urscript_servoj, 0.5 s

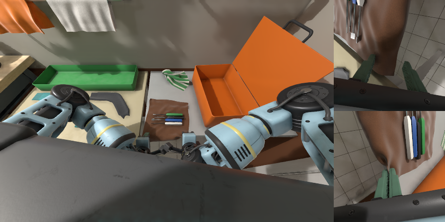R joints 108 12 -128 130 21 -90 35, 371 -43 792, 65 11 -75, 74 14 66, 3. L joints 93 25 -124 136 14 -107 42, 332 132 772, 64 12 -76, -75 -14 -65, 57. Torso joints 415. Base. Head 9 57. Camera 178 11 1309, 53 9 -84, 16 -99 0
servoj([1.8767, 0.2148, -2.2270, 2.2759, 0.3580, -1.5710, 0.6067]) # right
rq_move(249) # right
servoj([1.6262, 0.4278, -2.1672, 2.3761, 0.2448, -1.8642, 0.7396]) # left
rq_move(122) # left
set_torso([0.415])
set_base([0.000, 0.000, 0.0000])
set_head([0.1623, 0.9990])

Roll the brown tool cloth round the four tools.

servoj([1.8766, 0.2156, -2.2270, 2.2732, 0.3579, -1.5670, 0.6056]) # right
rq_move(255) # right
servoj([1.6415, 0.4472, -2.1614, 2.3579, 0.2509, -1.8237, 0.7209]) # left
rq_move(124) # left
set_base([0.000, 0.000, -0.0001])
set_head([0.1611, 0.9990])
